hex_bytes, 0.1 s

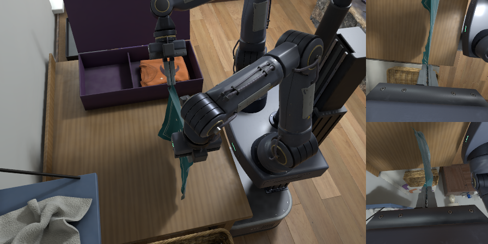R -15 699 644, 14 71 -68, 98 1 21, 2. L 48 701 377, -3 99 11, 97 1 23, 2. Base. Camera 1040, 3 82 57, 100 -3 0

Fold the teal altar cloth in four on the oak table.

80380180A800800800FFF7FF7FC7F98007F67FDFF2800800800
